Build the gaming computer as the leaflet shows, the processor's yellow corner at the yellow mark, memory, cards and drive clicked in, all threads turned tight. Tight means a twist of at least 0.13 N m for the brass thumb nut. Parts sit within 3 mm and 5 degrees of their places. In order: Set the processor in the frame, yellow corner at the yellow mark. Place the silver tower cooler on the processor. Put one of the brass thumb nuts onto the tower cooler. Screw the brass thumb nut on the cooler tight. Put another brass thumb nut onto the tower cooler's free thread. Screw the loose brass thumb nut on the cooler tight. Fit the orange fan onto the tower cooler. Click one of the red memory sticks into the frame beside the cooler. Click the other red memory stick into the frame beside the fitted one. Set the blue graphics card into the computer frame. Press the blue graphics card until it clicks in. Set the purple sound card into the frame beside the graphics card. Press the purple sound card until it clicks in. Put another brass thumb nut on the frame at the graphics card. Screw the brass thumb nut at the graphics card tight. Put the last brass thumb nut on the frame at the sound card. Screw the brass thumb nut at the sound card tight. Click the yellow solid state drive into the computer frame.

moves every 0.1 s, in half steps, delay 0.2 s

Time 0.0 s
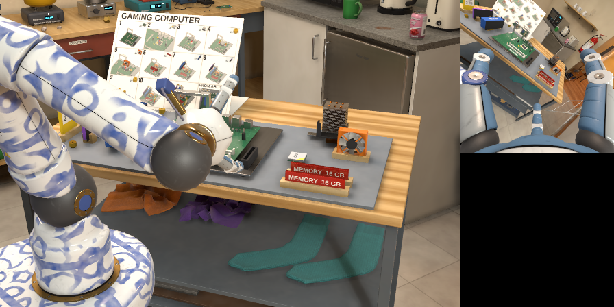C525 R489589472510522597599493491142t500418647i571541647m429541647e413544439

hold
R499500498t500506500i495497500m505497500
R500498496t500512500i490494500m510494500
R500498496t500511500i490494500m510494500
Rt500509499i491495499m509495499
Rt500506500i491495500m509495500
Rt500505500i490495500m510495500
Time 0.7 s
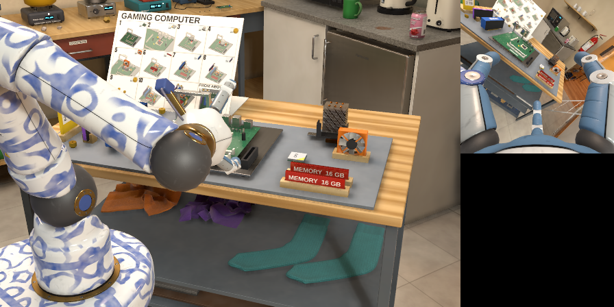C525 R489589472510522597599493491123t500430647i560535647m440535647e413544439

Rt500506500i490494500m510494500
Rt500507500i490494500m510494500
R500492500t500508500i490494500m510494500e500492500
R500478500t500508500i490494500m510494500e500478500
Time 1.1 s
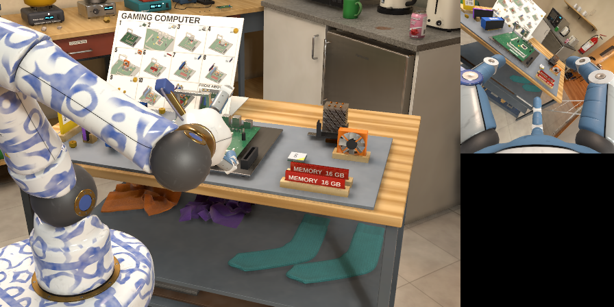C525 R489589472510522597599493491100t500438647i548528647m452528647e413544439

R500462500t500508500i490494500m510494500e500464500
R500450500t500508500i490494500m510494500e499456503
R500446500t500508500i495497500m505497500e498454505
R500452500t500511500i496498500m504498500e499456503
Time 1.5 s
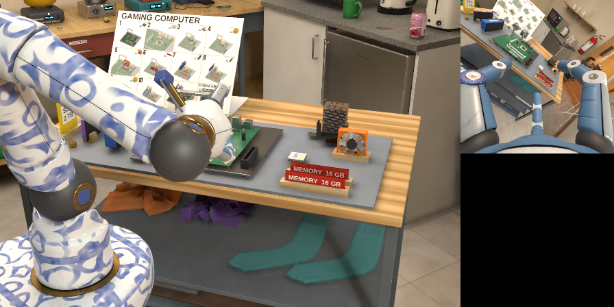C525 R489584472510522597599493491078t500447647i538522647m462522647e413540439

R500458500t500512500e500458500
R500460500t500507499i488493497m512493497e501460497
R500466500t500521493i471483487m529483487e502460495
R500478500t500505499i496498499m504498499e503468492
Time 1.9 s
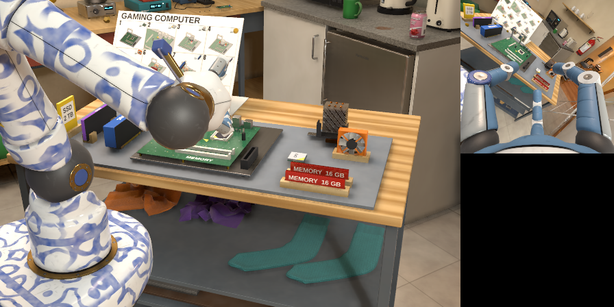C525 R489574472510522597599493491060t500460647i532518647m468518647e412530440

Rt500497501i511507503m489507503
Rt500491503
hold
Ri504502501m496502501
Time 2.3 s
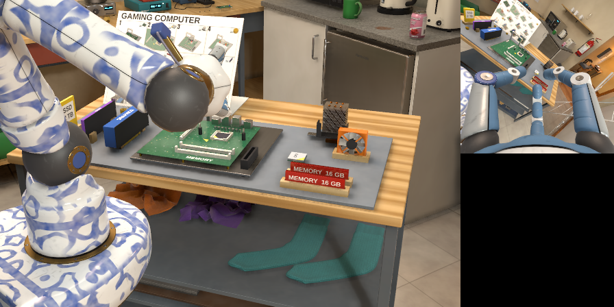C525 R489569471510522597599493491038t500469645i521512644m479512644e413524438

hold
B503499500
B511496500
B522491500
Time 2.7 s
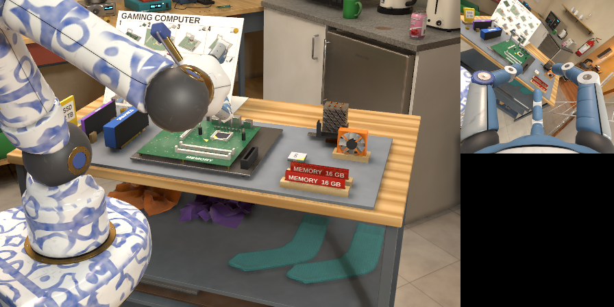C525 R489569471510522597599493491055t500464646i531518647m469518647e413524438

B532486501
B539483501
B542483501
B542483500
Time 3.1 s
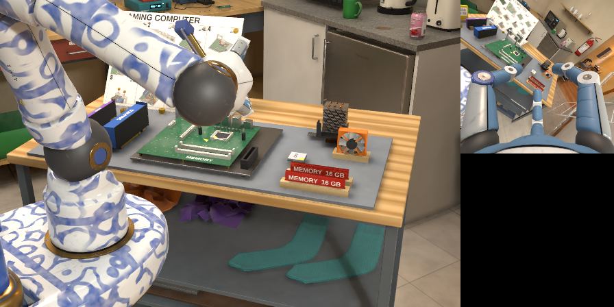C525 R501569477510522597599493491056t500464646i531518647m469518647e425524444

B537485500
B528488500
B518493501
hold
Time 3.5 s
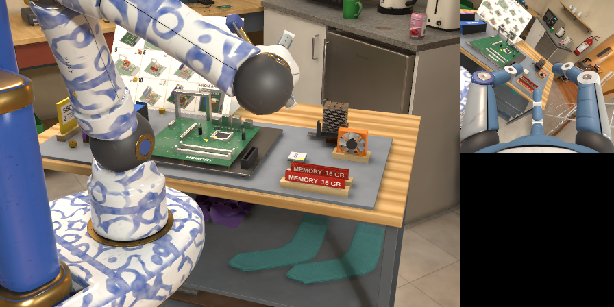C525 R517569485510522597599493491056t500464646i531518647m469518647e440524452

hold
hold
hold
hold
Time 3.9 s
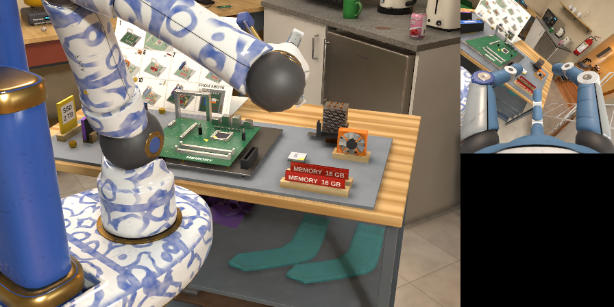C525 R518569486510522597599493491056t500464646i531518647m469518647e442524452

hold
hold
R501500502499500498500
R503504510493496495500
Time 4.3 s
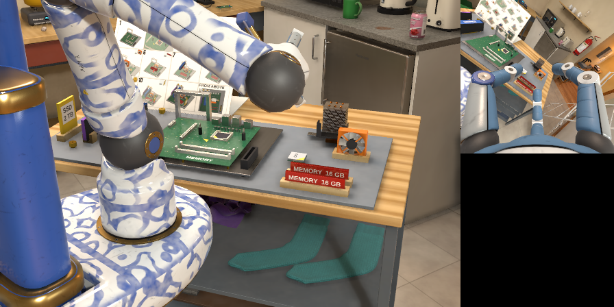C525 R518569486510522597599493491056t500464646i531518647m469518647e442524452

R506510520483492489500
R512518532474486480500
R515526542464478469500
R520534551455470462500e515484537
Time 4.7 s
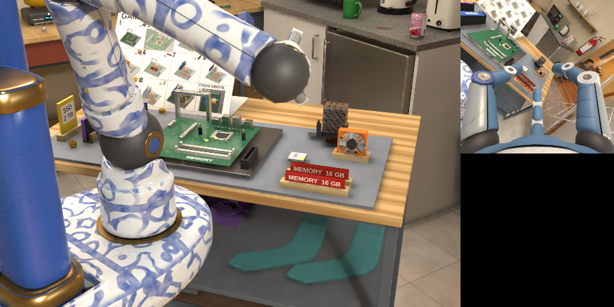C525 R519571489508529595599487496056t500464646i531518647m469518647e442523454

R523538558448464457500e519482549
R529544564445454450500e522482554
R532548565442444445500e525484557
R538552568442434440500e527486560
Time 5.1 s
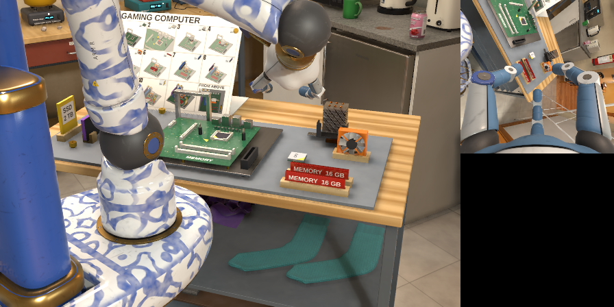C525 R523579500499559581589463528056t500464646i531518647m469518647e446520462

R541550574443424439500e530488561
R541548582446414440500e532492560
R541546591452408442500e532494560
R537544600458406445500e532498558
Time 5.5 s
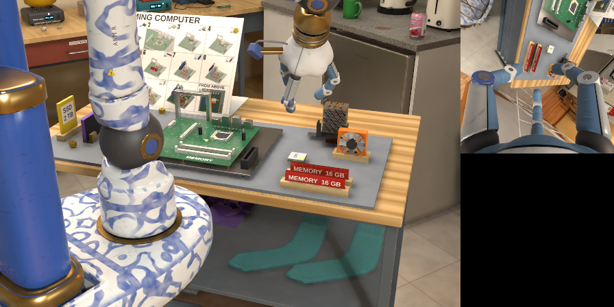C525 R532592516498590544531459586056t500464646i531518647m469518647e454517478

R530542609464404449500
R521538613472406456500
R511532616477408460500
R501528614481416465500e526506536
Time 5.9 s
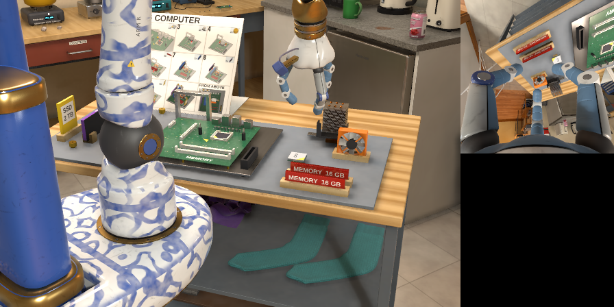C525 R538602538511597521456486588056t500464646i531518647m469518647e461517490

R492524606489426470500
R489518587494438476500
R483514572495450482500
R487510552498466488500
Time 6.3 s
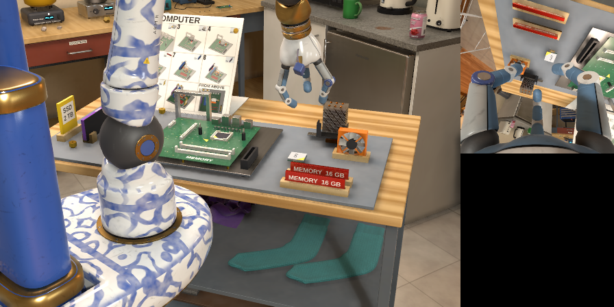C525 R538607558520596519417506556056t500464646i531518647m469518647e466518496

R492504529501482493500
R498500510
R499500503502498499500
hold
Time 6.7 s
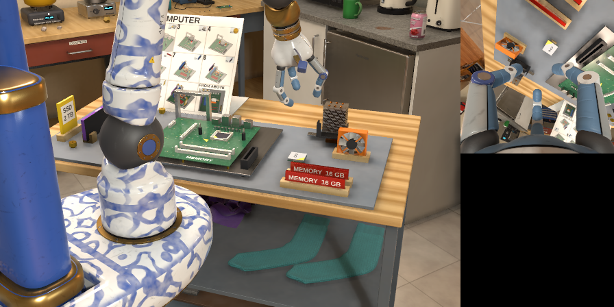C525 R536609567524595523408514536056t500464646i531518647m469518647e467519499

hold
R501516502494502501500e517504507
R504538507488502502500
R506568512479502504500
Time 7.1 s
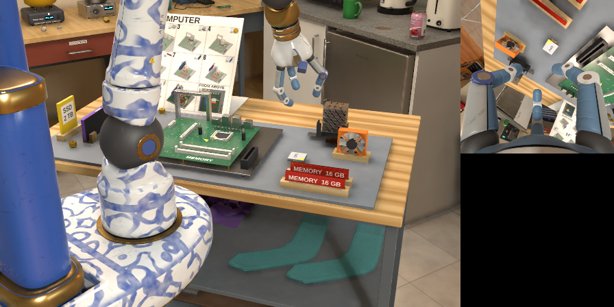C525 R535609568524594523408514536056t500464646i531518647m469518647e467519499

R507588517473502505500
R508598519471502504500
R508598519471502504500
R506582511480500501500
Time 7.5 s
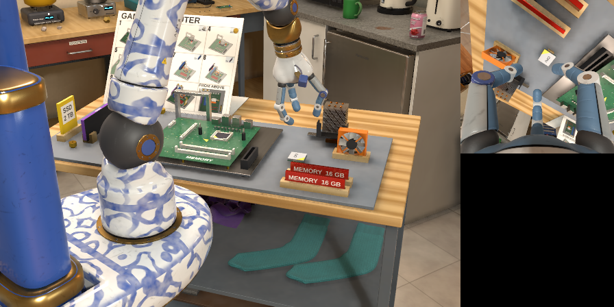C525 R537627570520598504408518534056t500464646i531518647m469518647e480525513

R501562506491500500500
R500532500
R500510500500500500500
hold
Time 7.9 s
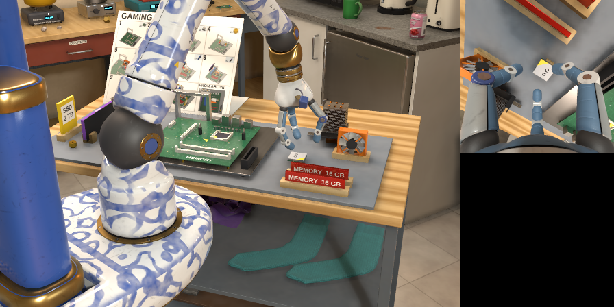C525 R537641572519598494408520533056t500464646i531518647m469518647e486531521

hold
hold
R500514500
R500528500
R500534500
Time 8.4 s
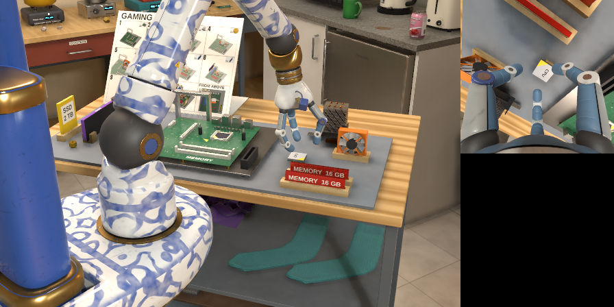C525 R537641572519598495408520533056t500464646i531518647m469518647e486532522

R499528498
R499516498
R500506500
hold
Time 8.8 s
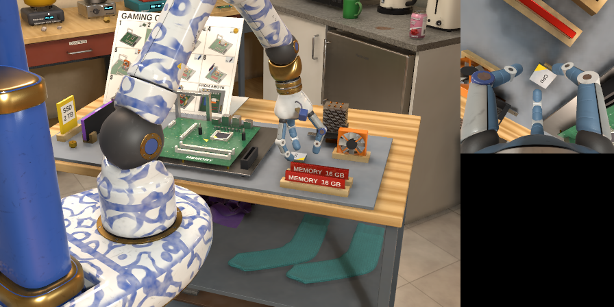C525 R537647572519598495408520533056t500464646i531518647m469518647e488534524

hold
Rt500510501i492495500m508495500
Ri493496500m507496500
Rt500511500i492495500m508495500
Rt500507500i494496500m506496500
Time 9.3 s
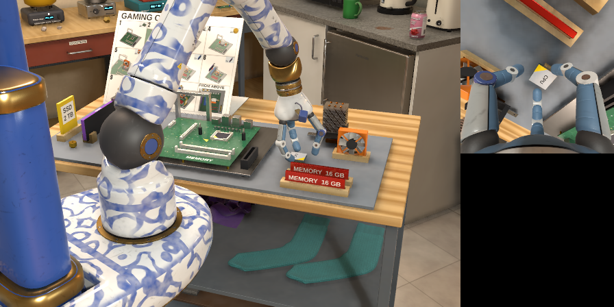C525 R537648572519598495408520533047t500470647i527516647m473516647e488534525

hold
Rt500502500i494497500m505498500
Ri492497498m507497498
Ri489497497m510497497
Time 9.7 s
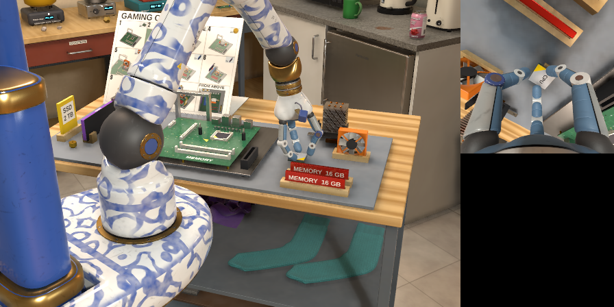C525 R537648572519598495408520533033t500478647i523512648m477512648e488534524

Ri488497496m512497496
Ri486498495m514497495
Ri486499495m516498495
hold
R500498500
R498476501500502500500
R491452505501508502500
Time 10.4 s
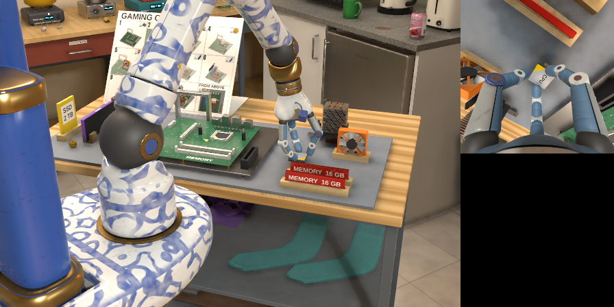C525 R537648572519598495408520533032t500479647i522511648m477512648e488534524

R466438518504532503500
R441440533505558504500
R418456545504576507500
R409474550504586507500
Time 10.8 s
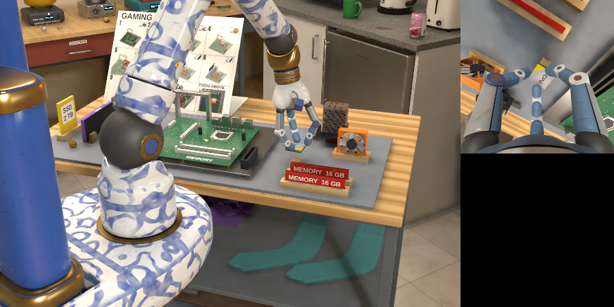C525 R532638574517598493414518548032t500479647i522511648m477512648e482530523

R406482554503592505500
R403486553500592504500
R405486552497590504500
R407490551495588503500
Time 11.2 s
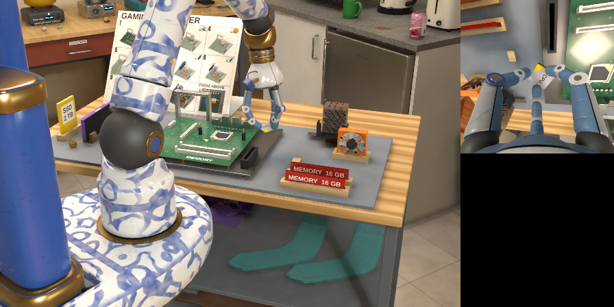C525 R515632583508599489451514586032t500479647i522511648m477512648e477531527

R411506549494584501500e467524544
R421526544492576502500e472528546
R450544529494548501500
R480550513498522501500
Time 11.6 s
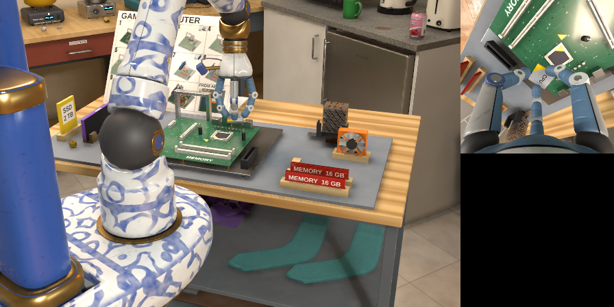C525 R495631593497599483511517598032t500479647i522511648m477512648e470534535

R496534502
R499512498
hold
hold
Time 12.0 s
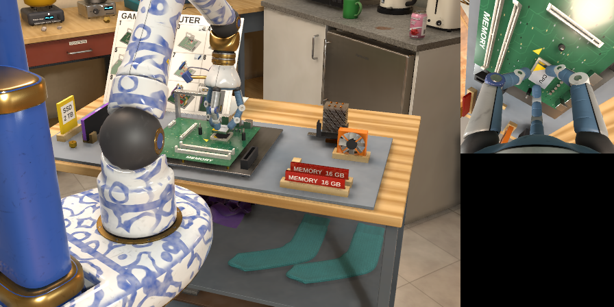C525 R488640597492598482533520592032t500479647i522511648m477512648e469539541

hold
R500502500496500502500
R500506500492502502500
R501510502492502502500
R501508502496500500500
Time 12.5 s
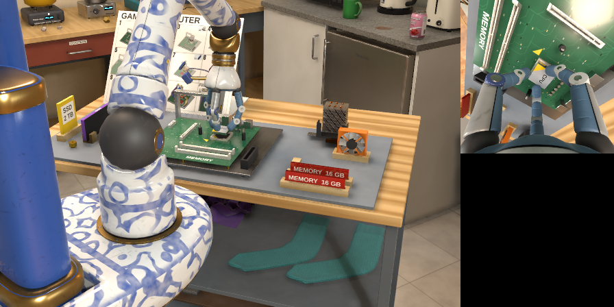C525 R488640597491598480533522592032t500479647i522511648m477512648e469540543

R500508500
R500508500
hold
hold
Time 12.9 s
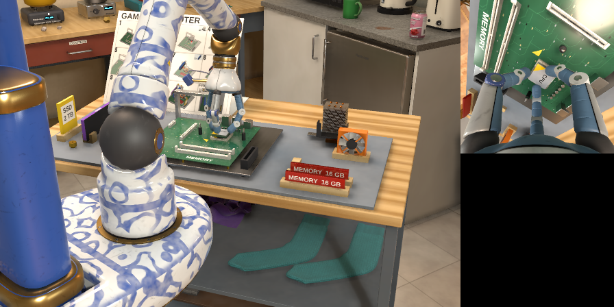C525 R488642597491597477533525591032t500479647i522511648m477512648e469542544

hold
hold
hold
R503500501
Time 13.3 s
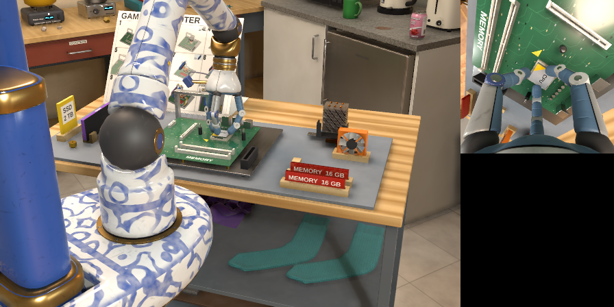C525 R488643597491597477533525591032t500479647i522511648m478512648e469542545

hold
R503500501
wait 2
Ri508505500m492505500
Ri507504500m493504500
Ri507504499m493504499
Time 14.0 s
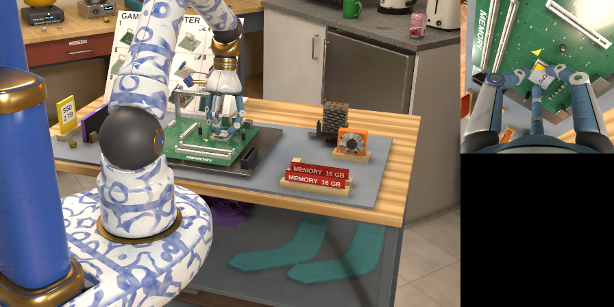C525 R489643597491597477533525591032t500479647i523511648m478512648e470542545

Ri507504500m493504500
Ri503503500m496503500
Ri501502500m498502500
hold
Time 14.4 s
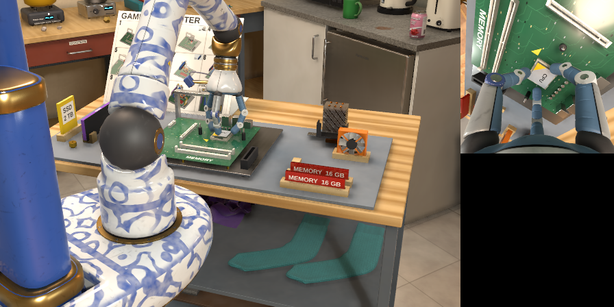C525 R489643597491597477533525591045t500479647i531516647m470517647e470542545

Rm500500499
Ri500500499
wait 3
R500486500
R500472500
R499464498
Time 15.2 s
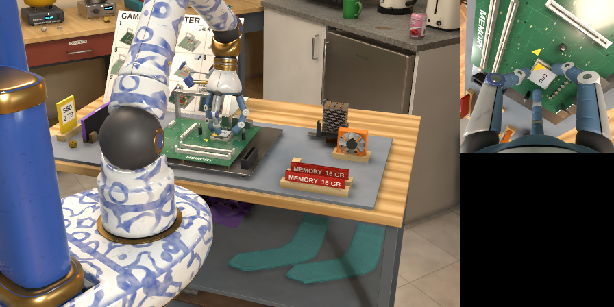C525 R489643597491597477533525591046t500479647i531517646m469518647e469542544

R499466498
R500478500
hold
hold
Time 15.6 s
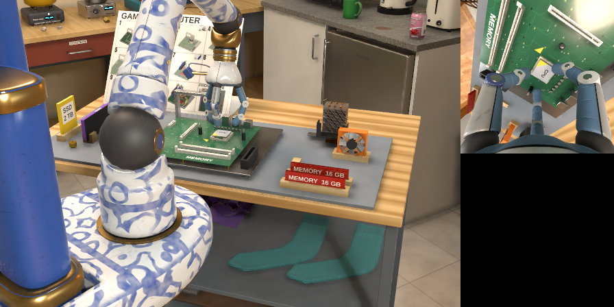C525 R489637597491597477533524591046t500479647i531517646m469518647e469540542

hold
R519494501505488502500t500487500i498500500m502499500
R540486504511474503500t500482500i503502500m497502500
R571474506518454504500t500479500i508505500m492505500
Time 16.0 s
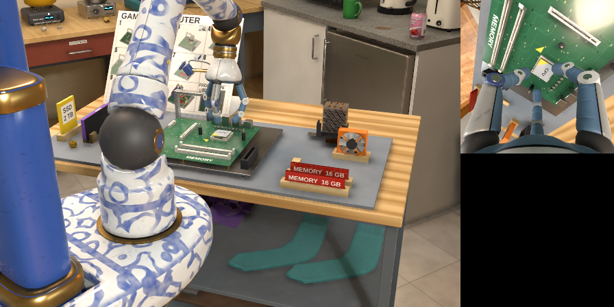C525 R489635597491597477532524591046t500478647i531517646m469518647e469540542

R596466506524436503500i509505500m491505500
R611460510529426499500
R618458510529420496500
R621458511528418492500t500499500
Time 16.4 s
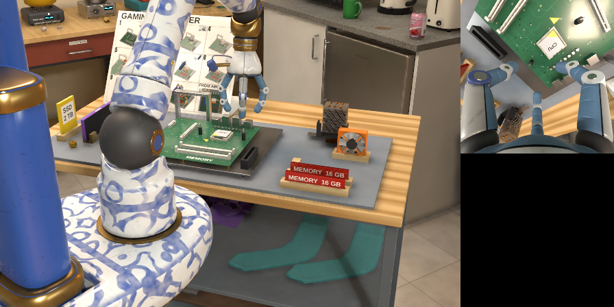C525 R509629600496600492489507599073t500455647i539522646m462522647e478537536

R620458509525418487500
R618458510525418483500
R618462510525418478500
R617480511522422477500
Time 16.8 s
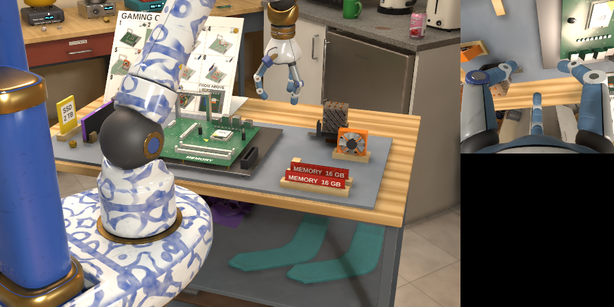C525 R534619603503599512435493576075t500455647i540523646m461523647e489537529

R605502511519430476500
R569534507513454482500
R529554503506480490500
R505542502503494496500
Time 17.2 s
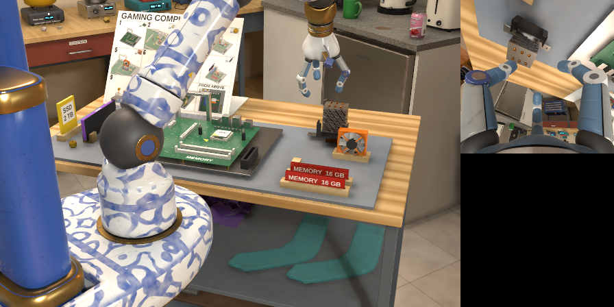C525 R556619605509596528407498536075t500454647i540523646m461523647e500542525

hold
hold
hold
hold
